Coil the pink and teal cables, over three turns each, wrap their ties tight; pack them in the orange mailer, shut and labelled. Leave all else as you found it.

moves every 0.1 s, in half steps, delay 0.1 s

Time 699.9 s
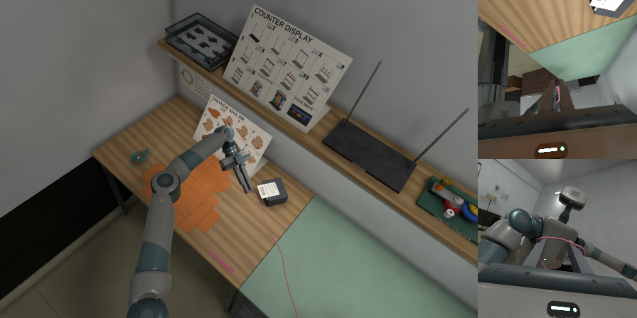C555 R583741255405484474480472594053e631820225 L544793412547558433582500557010e462751388

hold
hold
hold
hold
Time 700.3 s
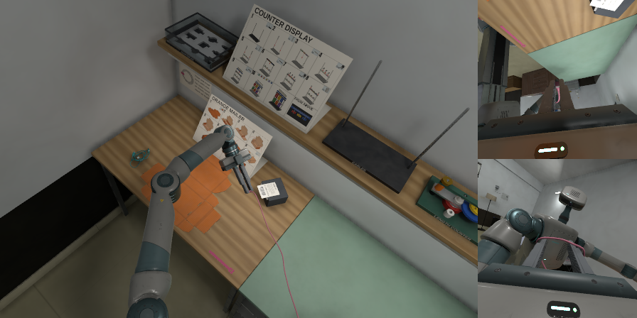C555 R583741255405484474480472594053e631820225 L544793412547557433582500557010e462751388

hold
L497498502
L495500509
hold
L498500504
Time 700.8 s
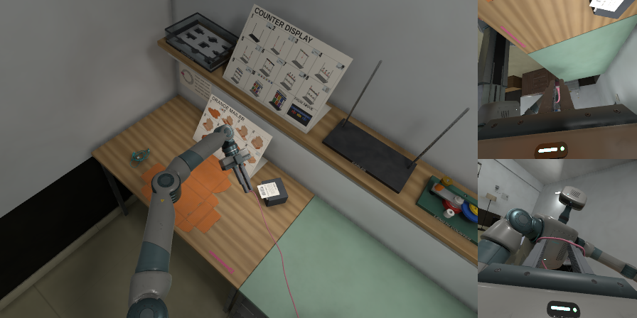C555 R583741255405484474480472594053e631820225 L544793413547557433582500557010e462751388

hold
hold
hold
hold
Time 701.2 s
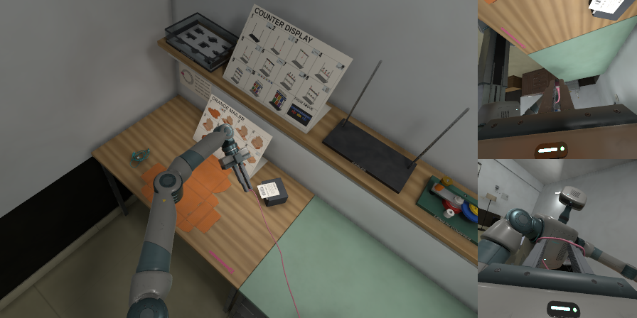C555 R583741255405484474480472594053e631820225 L544793414547557433582500557010e464751388

hold
L497498500
L495500504
L495500504
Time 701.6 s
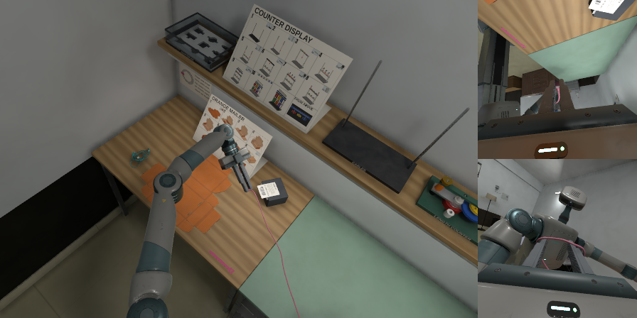C555 R583741255405484474480472594053e631820225 L543793414547558433582500557010e464751388

hold
hold
hold
hold
R509552488499490476500 L497452500500488500500
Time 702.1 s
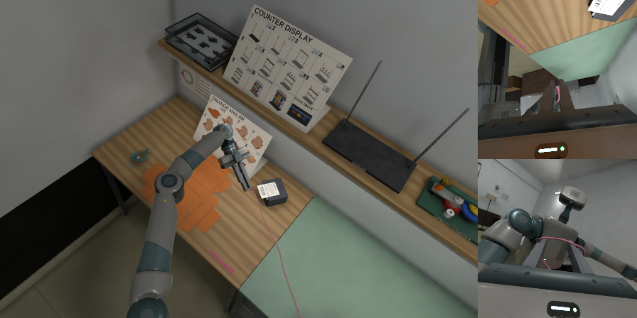C555 R583741255405484474480472594053e631820225 L543794415547557433582500557010e465751388

R514604482499484453500e523480490 L496406505500476500500
R510642480500488444500e526482465 L497366510500470500500
R496646485504498454500e526488429 L505358506500474500500
R491640495508506468500e525490399 L513358500500478500500
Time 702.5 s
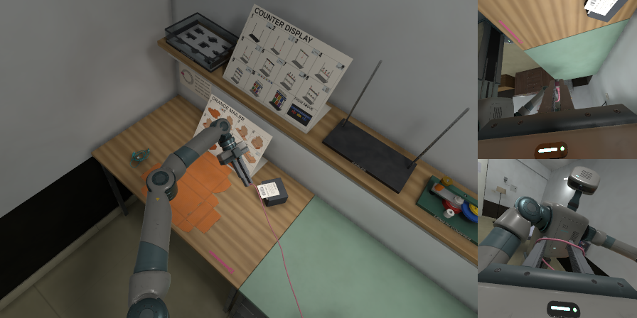C555 R584755254405503469469478592053e634818223 L543782416553558438576500565010e457746388

R490632503511510481500e524488390 L521360494501482502500
R487628513511512491500e514490395 L521360484504484502500
R483626524510512497500e510488409 L520360477505486504500
R480624533506514498500e511484426 L523364467504492505500
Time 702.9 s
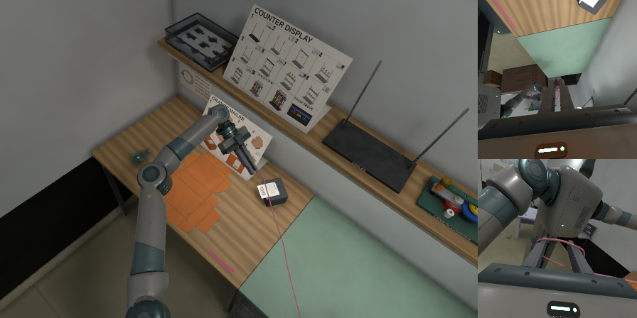C555 R583779254405517473470478593053e637817204 L545758416560559445567500574010e453735387

R480622539503516498500e503492445 L530372461504496505500
R470618546502522496500e485514458 L551382455505500506500
R460610549503528498500 L570388450505500506500
R453600554500532497500 L578396444505500506500
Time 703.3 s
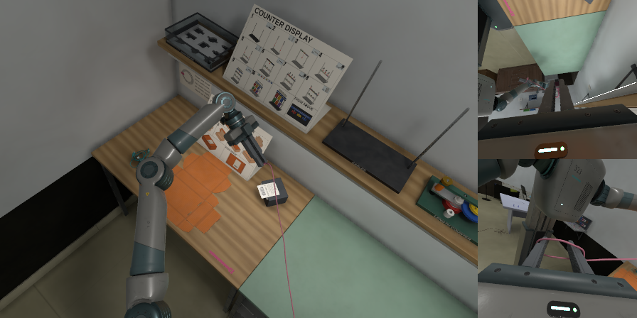C555 R579800261403518482478475594053e637817193 L550735411560562449564500576010e456723385

R457590559500534497500 L574402439504500505500e570434476
R461584571500534497500 L569406429505500504500
R467582581500536497500 L565408421505500504500
R473578592500536497500 L565412411505500504500
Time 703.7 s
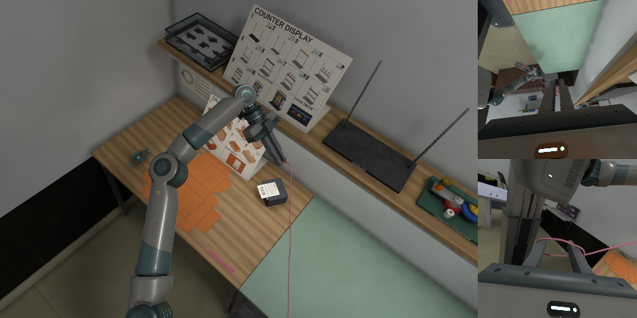C555 R572817271402519500495475597053e629824189 L564718401557566451565500576010e468711381

R482572598500538497500 L561416406504500505500e551438468
R493564605502540499500 L554422400504498505500e537442469
R502556610500542500500 L543426393504500505500e529444469
R515550623499544498500 L530432383502506503500e525456473
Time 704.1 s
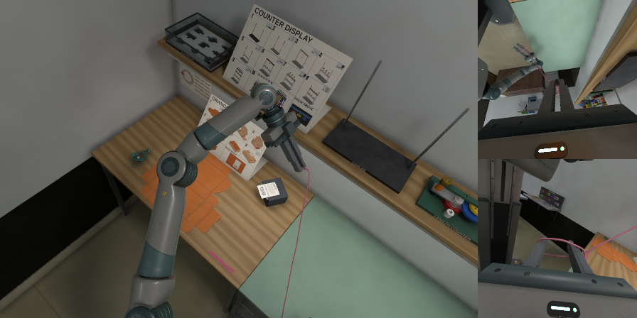C555 R569830287404520520515475596053e622831190 L575704385555569453565500576010e476700376

R529544635499548498500 L518436374501514502500e525462473
R545534640499548498500 L501446375500520500500e512472480
R560522636500548500500 L485456380499522498500e500480487
R576508631500546500500 L463470387499522498500e479490496
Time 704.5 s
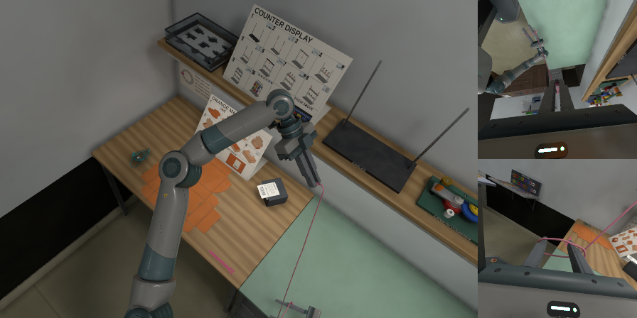C555 R573839309413520544539475589053e616836196 L579693364551571452569500572010e478692371

R588498626499544498500 L442482393499522498500e462498504
R600486612496540495500 L422496409497520500500e445510510
R605480596495534494500 L406512429497518500500e431522518
R611470578493530491500 L389528452496516498500e410538524
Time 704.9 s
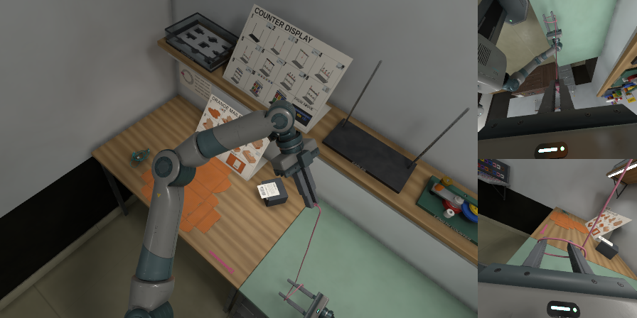C555 R587840330426521564559474577053e615837205 L571690346545571446577499563010e472691371

R608466563491526489500 L386538467496512498500e401548526
R579472540493518491500 L412530482496508498500e426540519
L450516491
R512494503
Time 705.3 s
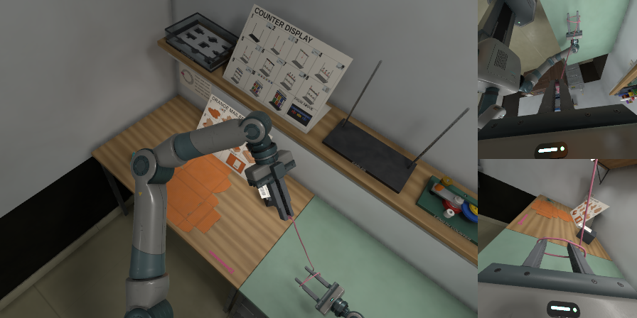C555 R605835341438528573568474568053e622831212 L554695340542570442581499558010e456697375

hold
R503498498500502500500
hold
hold
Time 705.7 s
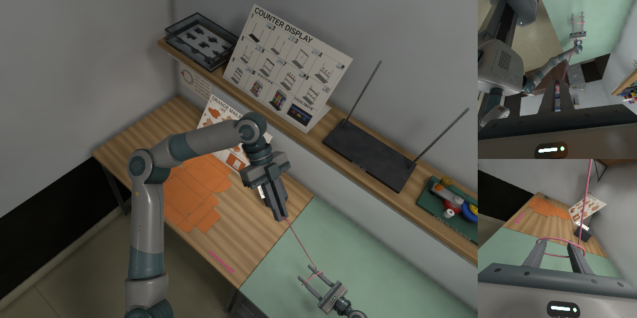C555 R607835342439529574569474567053e623831212 L552696339541570441582500557010e455698375

hold
hold
L499498498
L497498500
hold
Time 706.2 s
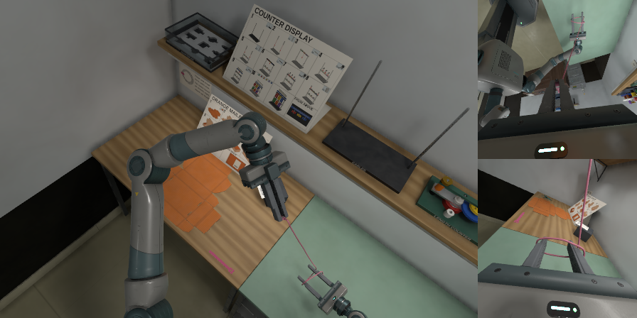C555 R607835342440529574569473567053e623831212 L552696339541570441582500557010e455698375

hold
hold
hold
R540478509494508492500 L452524497496500498500
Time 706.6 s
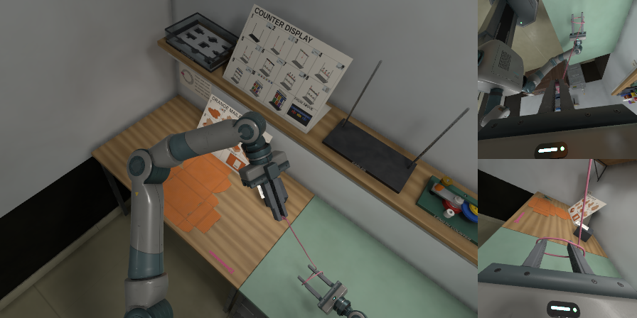C555 R607835342440529574569473567053e623831212 L551696340541570441582500557010e455698376

R580456519489518486500 L409552497495500496500
R604436523487524480500 L378572503494500495500e375578512
R593428519487524480500e554444517 L378578509494502495500e377578502
R590418511488526479500 L386586513495502496500
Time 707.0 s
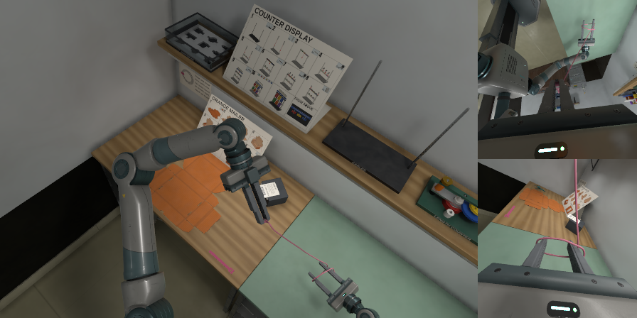C555 R620828345449538577573472562053e629825213 L538705340543567440582500558010e442706377

R589406504490528477500 L396594513495502496500
R586396499494532479500 L404600514496500498500
R575388495496534482500 L411602516494500499500
R562380492502536486500 L421604516494502499500
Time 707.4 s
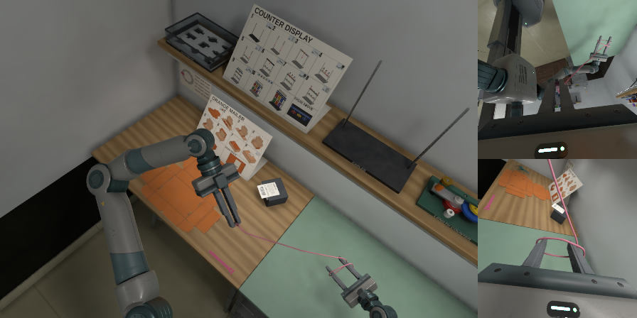C555 R635812346469548582579465551053e638815214 L520721343545564438582499558010e421721376

R554370491509540488500 L431608513493502498500e417566466
R545358490521542494500 L442614507494502495500
R537348492531544501500 L452618500494500495500
R524340492546540510500 L464622493494500495500
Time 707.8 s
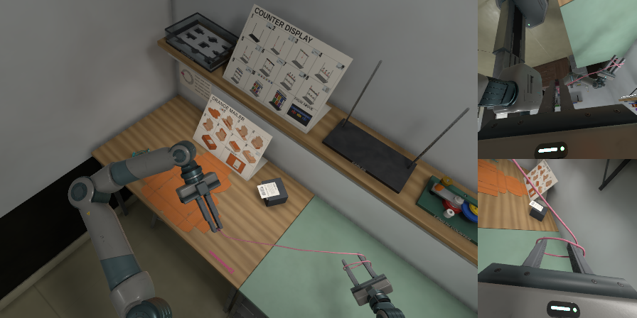C555 R644790345492544589586458528053e644808214 L508741346545560434582500557010e405734370

R512340496554534517500e457552536 L476624486495500496500
R500342500562522525500e443564550 L490630477
R491344507566508530500e440560560 L502634470
R480348513566490532500e453538557 L515630463
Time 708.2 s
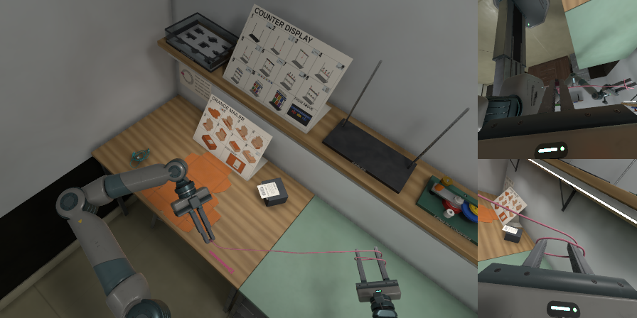C555 R646762344507514599593463499053e639813219 L504763344547557432582500557010e395743364

R468352517561476529500e471516558 L524622459
R458356518552464525500e493488556 L535608450
R447360516544456521500 L543600444
R435360510535450516500 L556596441
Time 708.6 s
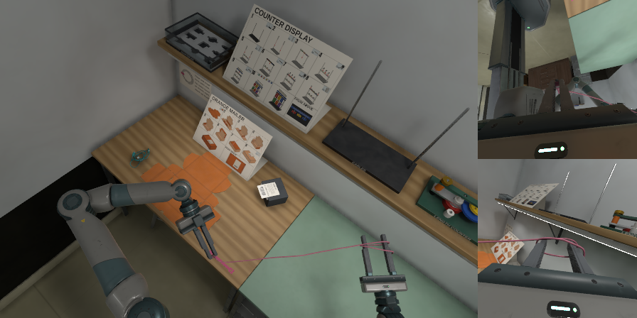C555 R640737348493480598598479503053e633817228 L509784337547557432582500557010e394747363

R420364501527446509500 L570598443
R407370489521446504500 L582596452e584522559
R399382477513448500500 L592594461e602520565
R391394461508450497500 L600588478
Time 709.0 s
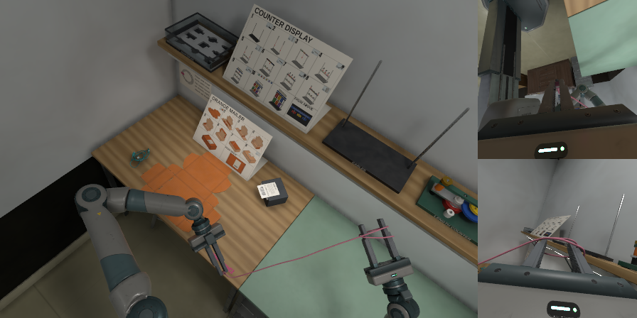C555 R626714349465465587593482531053e637807240 L521801328546557432583500556010e403750370

R385408447504454495500 L605584492
R383424431502458493500 L610574508
R382438420499462493500 L611564522
R385456407499466493500 L609550542e615528537
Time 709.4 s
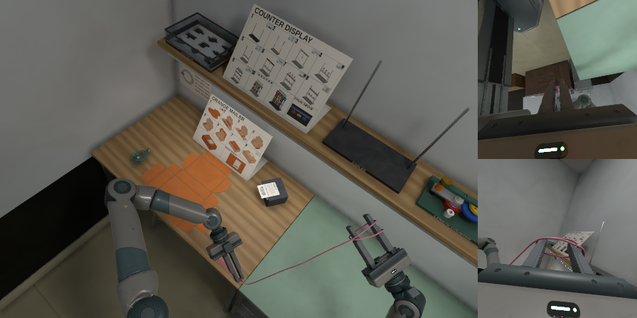C555 R606699341442464573581478554053e639797248 L538816327546557432583501556010e423755380

R387472398499468493500 L603538557
R396490389502470496500e496510498 L594522571
R403504383503470498500e489526493 L584508582
R412524381504470499500e480546488 L571494591
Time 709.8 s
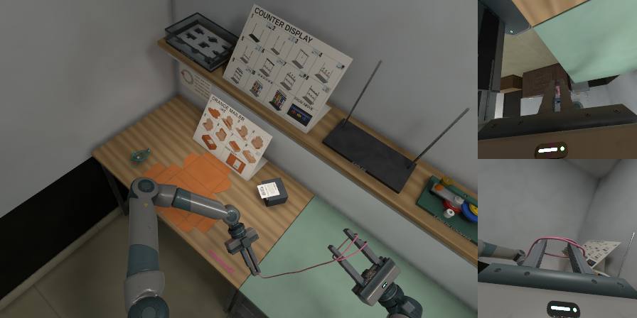C555 R587695324428467561569476568053e641794249 L556822337546557432583500556010e441760385

R421538379506468501500e472560481 L559482599
R434554379506466501500e461576480 L546468598
R446562388506466501500 L536460591
R466548420506474501500 L521468562
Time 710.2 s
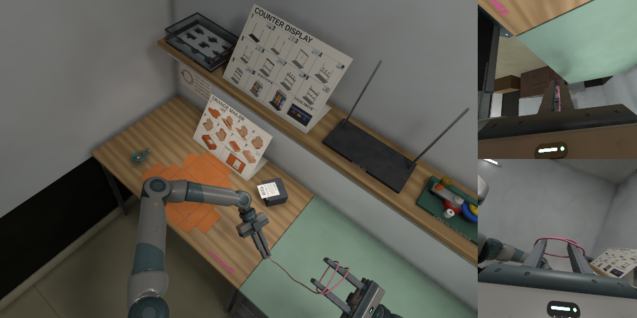C555 R574702304418465546556474579053e638803245 L566819353546557432582500557010e451761387

R484526457 L509482531
hold
R498500494 L500498500
hold
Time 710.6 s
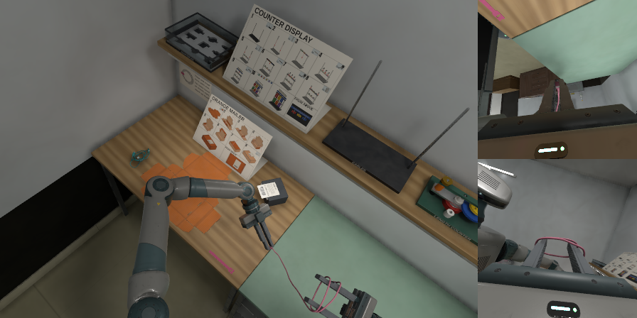C555 R571707297415464539549472583053e633810243 L568816360547557433582500557010e455759387

R498504491499496498500 L500496503
R489534463500484497500 L503476530
R480570429502470496500 L508450562e529478505
R478602410501458492500 L510428581e531468504
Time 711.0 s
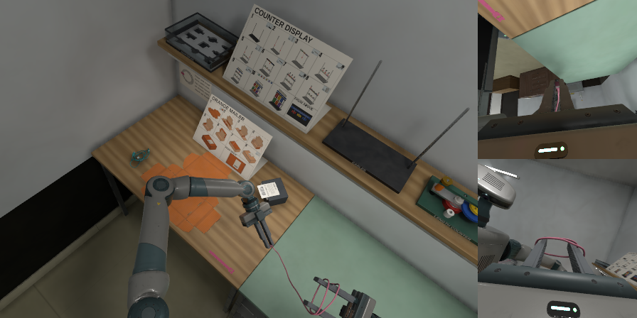C555 R570710294413465534545472585053e632811243 L568815363547557433582500557010e455759387

R483616410499454486500 L508416582e534462504
R489624420496454478500 L505408575e530460502
R493632432492456471500 L502400567e532458503
R497638447488460461500 L504390558e534462504
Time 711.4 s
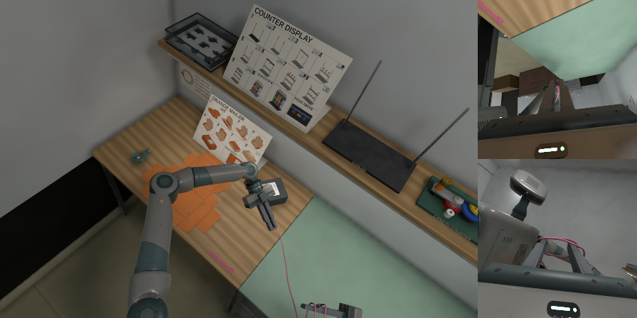C555 R567730280404473511519471594053e624823237 L570801377547557433582500557010e460753388

R501644459483466452500 L504384548e534470501
R500646474481478446500e532484463 L509378534e538464500
R500648487480490442500e534482459 L510374523e537452499
R500648503483506442500e530488454 L510374510e535444496
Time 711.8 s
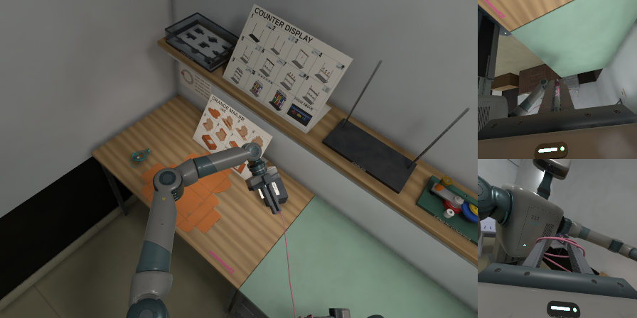C555 R566755274400500495495479598053e625824230 L571781385547557433582500557010e464746388

R501646514486516443500e539480436 L510376500e532452495
R505644529488528449500e538480422 L511386489e532466495
R509640541493534455500 L515396481e535468496
R517632558496540462500 L517404466e529466495
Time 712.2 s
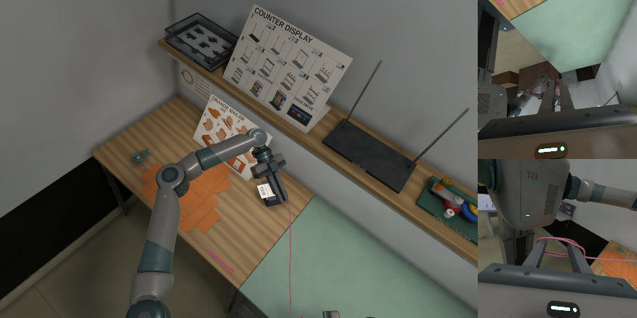C555 R567780277405531503499490599053e631822220 L573760386547558433582500557010e468738388

R523624571501542469500 L514406459e518458494
R532614584503544475500 L507408447e505458494
R541604595506544478500 L498410438e492460493
R553588603508544484500 L486418430e481466495
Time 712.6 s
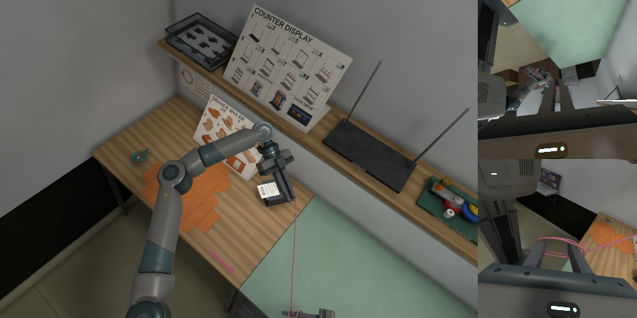C555 R571802290415547524521488597053e629825210 L575745379546558433582500557010e471731387

R560572610507542487500 L475426423e465470494
R570554616508538491500 L464438419e456478496
R577536618508536491500 L455448416e446484496
R584516617508536491500 L445462413e438488495
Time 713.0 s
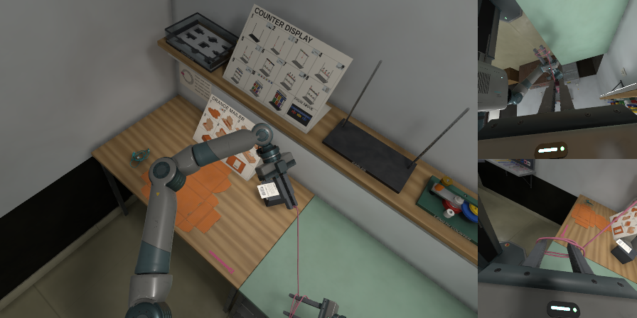C555 R582814308426551544541482589053e625830209 L571733365546558433582500557010e465725386

R586498613508536491500 L437474412
R586480610509536493500 L432486413
R581466601509534495500 L436496421
R558470571508524497500 L454500444
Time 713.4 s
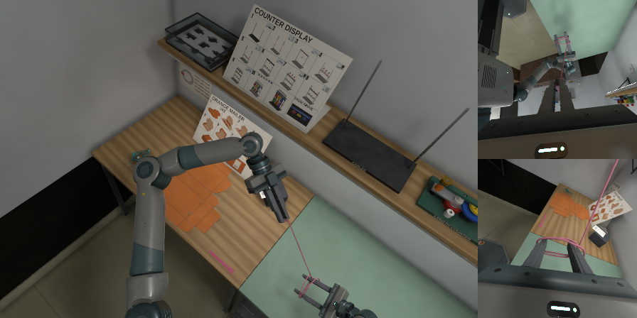C555 R597814327439552560557475579053e625828217 L561730351547558434582500558010e453723385

L474500470
R511494511
hold
hold
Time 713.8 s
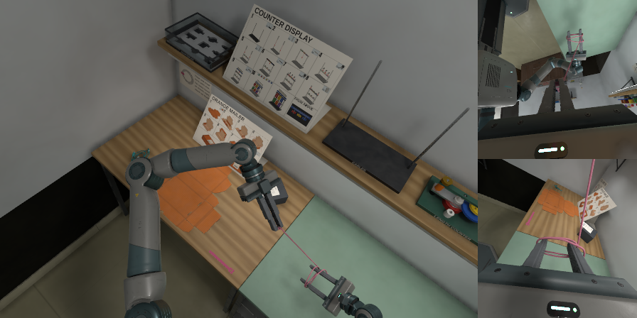C555 R602811334444551565561472574052e626826222 L557730346547558433582500557010e447724384

R503498500500504503500
R510490510501508502500 L490498490
R535466541507518502500 L475512464e472506497
R557436573512528503500 L459528438
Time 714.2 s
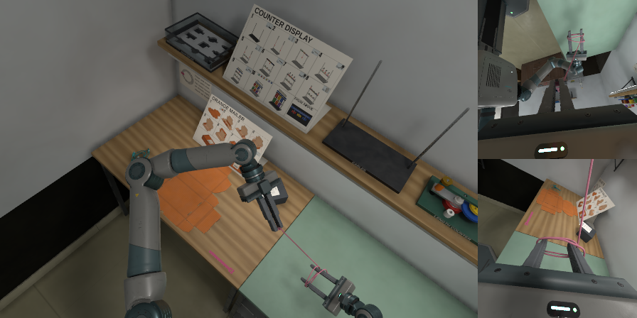C555 R603810335445550567563472573052e626826222 L556731345547558433582500557010e447725384

R566408591519532508500 L451544421
R559390591524532512500 L452558416
R548378584529526518500 L462570415e458530495
R536368576532520521500 L470580417e466528496
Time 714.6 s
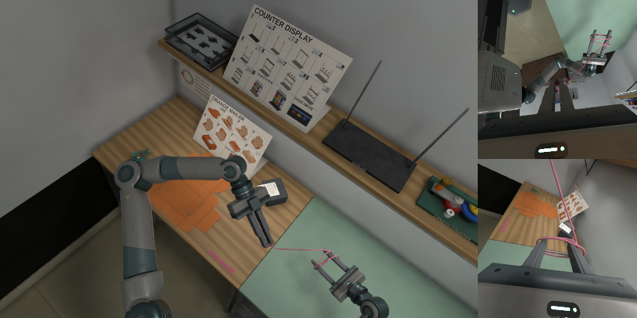C555 R613796349456540580575468558052e627823231 L549739333547558433582500558010e438727383

R524362560531514524500 L479592425e476532498
R513354543531510524500 L485600435e483536501
R498352524532508525500 L493614449
R486348508534504524500 L499618463
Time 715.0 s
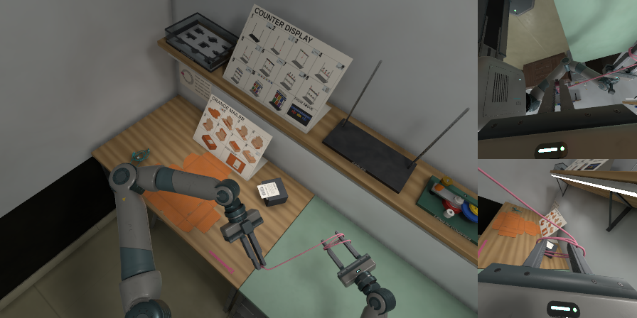C555 R617772360458519589583469546052e625820242 L546755321547557433582500557010e433733383

R473350491532498525500 L507616479
R463354475532492525500 L512608493e513546507
R451366460530486525500 L518592501e519536508
R441374444530482525500 L525580506
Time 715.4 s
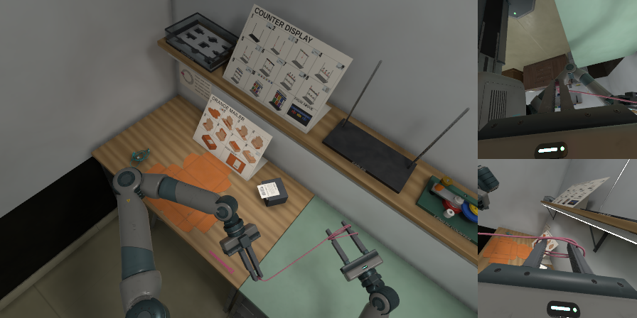C555 R613747359456496590587473542052e622818250 L547775318547557432582500557010e433741384

R429388429527476522500 L533568513
R419400416526470520500e470508526 L540564519
R411420405522464516500e469510522 L549560530
R403438395520460512500e468514517 L558554539
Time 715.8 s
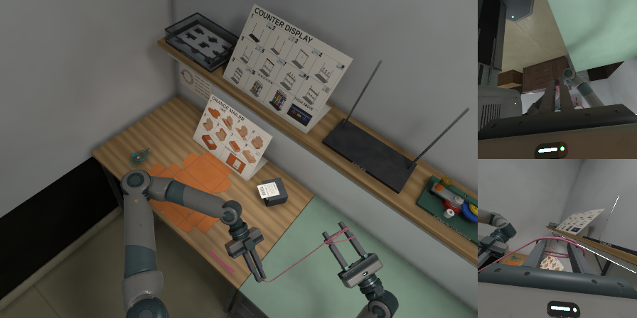C555 R600728347445476580584477550052e618818255 L553787321547557432582500557010e438747385

R401462389515456509500e472518507 L562544548
R399484383511454504500e474522500 L567532554
R402510381506452498500e479526489 L571516562
R405536384501452492500e482528481 L570504564
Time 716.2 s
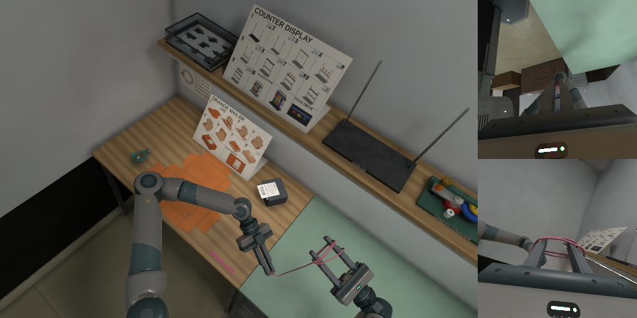C555 R583722329429467562570476567052e614821257 L564794329546557432582500557010e447752387

R411564392495452486500e489528470 L570492567
R421588405487456480500e496528462 L570480567502496499500
R433608423482462474500e504524454 L568466568502494499500
R449622444477468470500e512520450 L567448570503490500500
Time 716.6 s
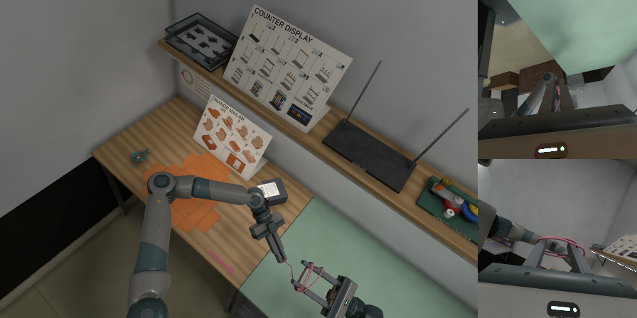C555 R568734312413476543548474584052e611826252 L576793341547557432582500557010e458753388

R465632469473478468500e519514450 L563426568501490502500
R481624485474486470500e522508457 L555418561500490500500
R491584495481494479500 L536438540
hold
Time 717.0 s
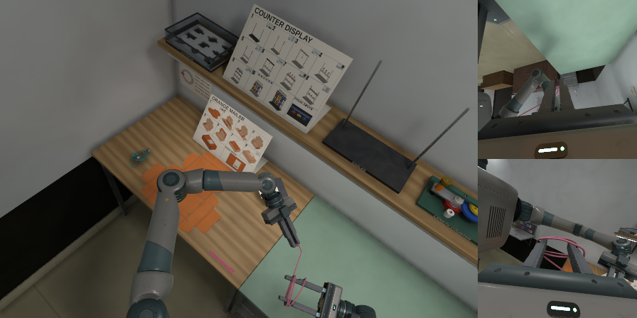C555 R562755307406497534533481592052e613829243 L587782353550557435579500561010e467748388

R499508498496498495500
hold
hold
hold
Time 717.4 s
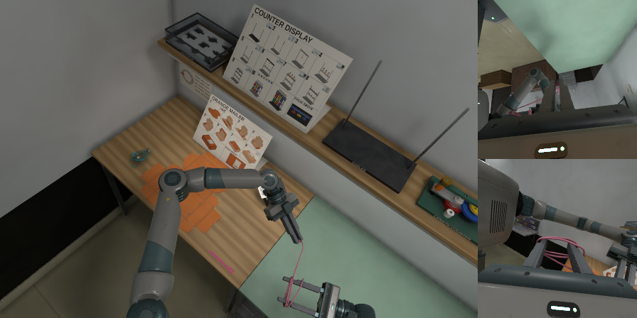C555 R562758307405501532532482593052e615829242 L588779354551557435579500562010e469746388

R499498496
R501516504496502495500 L505476504501498502500
R505548516489506486500 L515436519501494502500e519466498
R514572535482512481500e518494481 L521402527502492499500e523446497
R525580549480518478500e519492482 L521390527502490499500
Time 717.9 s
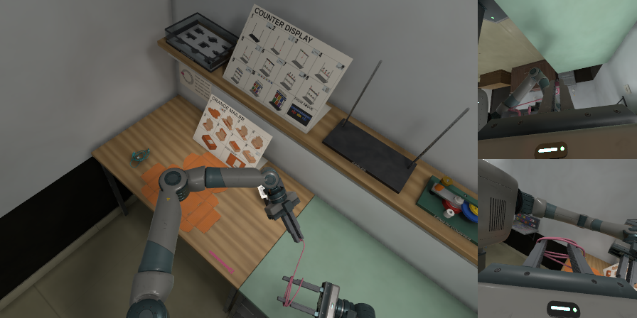C555 R562761309406505533532483593052e616829241 L589776355551557436578500562010e470744388

R534570560481524479500e519492492 L514394512500490500500
R537552567485528484500 L509392498500490500500
R538532569487530490500 L498394478500490500500
R537514567492532496500 L487392457499490498500
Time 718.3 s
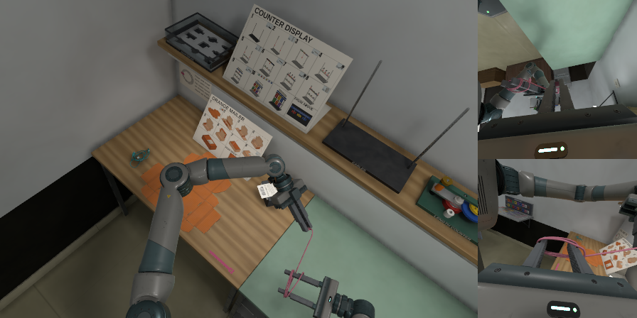C555 R568773318412519543542489590052e618827238 L592758359554558439575500566010e472734387

R535496561495532504500 L475398436499490498500e467442490
R531482552499530508500 L460408417499490498500
R523472543500526513500 L449424403499490498500
R517466532502522516500 L439442393497490500500
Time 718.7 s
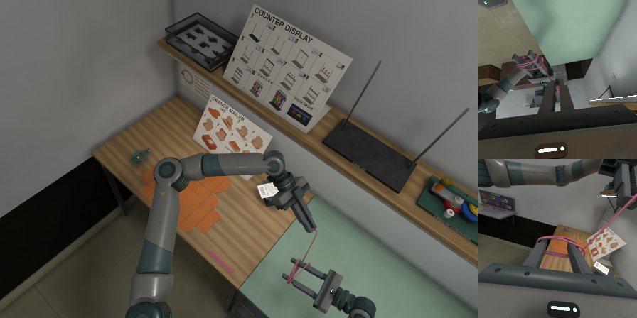C555 R574774330421520557557492582052e619826239 L588742350557558442571500571010e467724385

R510466523502518519500 L434466386482490504500e438480492
R505466514503514520500 L431492382463490511500e440506498
R502472506503510520500 L431522382444490516500e442544507
R500478500504506518500 L433548388435490515500e444580513
